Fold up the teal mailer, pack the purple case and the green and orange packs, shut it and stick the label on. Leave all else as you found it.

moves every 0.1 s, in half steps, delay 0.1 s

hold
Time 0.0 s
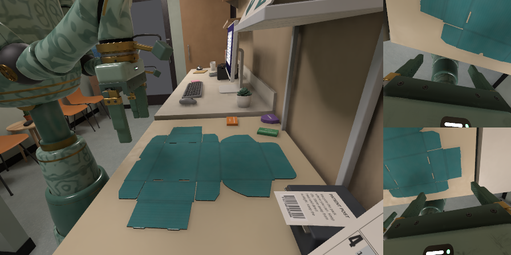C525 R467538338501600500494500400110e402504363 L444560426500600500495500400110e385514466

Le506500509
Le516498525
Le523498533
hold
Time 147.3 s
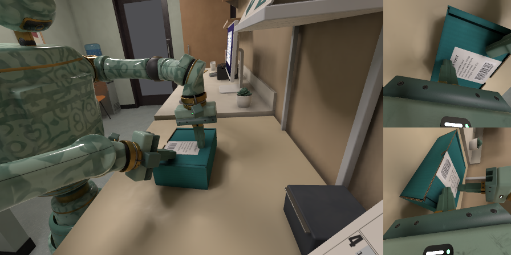C525 R480572363559546566529411535000e405528270 L501573371507600499401507516000e466521436

R476458472502502501500e467458480 L498450542499502494500
R456456452502504497527 L494458574499502492512
R447462437504504495500 L493468595497504490500
R446468432505506496520 L496474605497504490513
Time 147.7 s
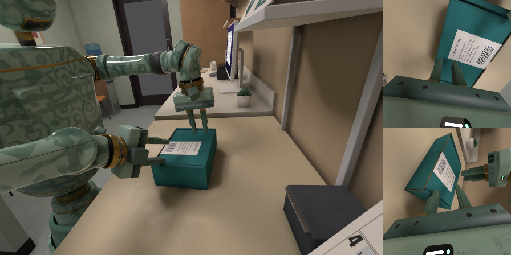C525 R474564355561545565530411533040e398522267 L501564381511599498402512517023e468517446

R446470429505506496500 L496476605499504492500
R447470434504504498500 L495478602500504493512
R464478455502504497500 L494476604499504492500
L494476606499502492512
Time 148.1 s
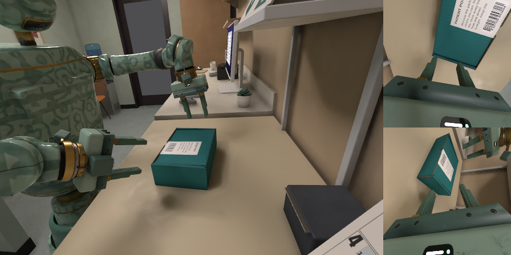C525 R463558341564542564529409529060e376517261 L500559402519598496404519519048e468515470

L497478606499502492500
L498478602499504492500
L496484568
L497492530
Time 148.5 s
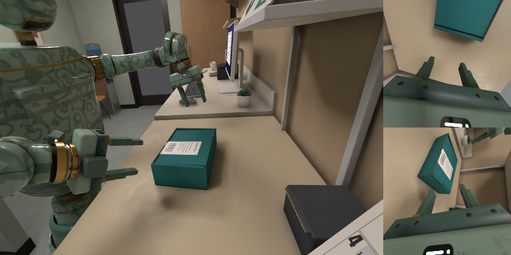C525 R463558341565541564529409529060e372517261 L499554423525597494406526521060e462514491

hold
hold
L499500502
hold
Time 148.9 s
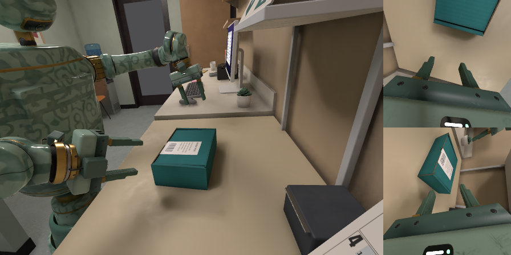C525 R463558340565541564529409529060e372517261 L499554424525597494406526521060e460514494

hold
hold
hold
hold
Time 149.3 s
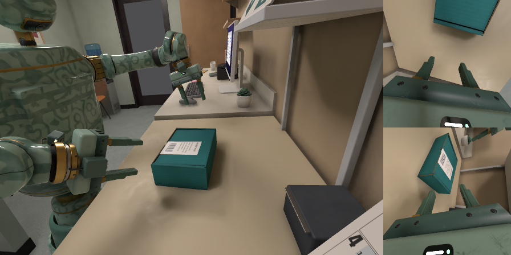C525 R463558341565541564529409529060e372517261 L499554425525597494406526521060e460514494

hold
hold
hold
hold
